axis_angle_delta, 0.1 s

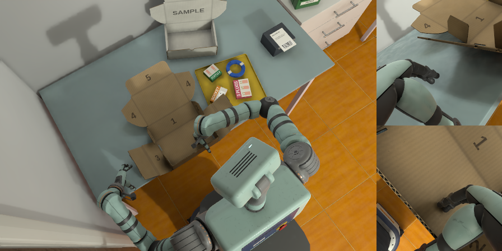R 384 -34 818, -56 -4 -83, 82 7 -56, 74, tips 13 -5 104, 17 81 107, 3 83 106. L 438 306 820, -6 -37 -93, -94 35 -7, 81, tips 14 10 104, 18 -89 104, 4 -90 105. Base. Camera 46 227 2256, 30 -17 -94, -55 -84 -2

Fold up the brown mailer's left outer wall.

right position: -0.1 0.0 -0.7; rotation: 0.02 1.00 0.00 1.4; gripper: 7.9; thumb: 0.0 0.1 0.0; index: 0.1 0.6 -0.2; middle: 0.0 0.6 0.0
left position: 3.9 -1.2 0.2; rotation: -0.77 0.40 0.49 7.3; thumb: -0.1 0.1 0.0; index: 0.0 0.0 0.0; middle: 0.0 0.0 0.0
base: 0.0 0.0 0.0
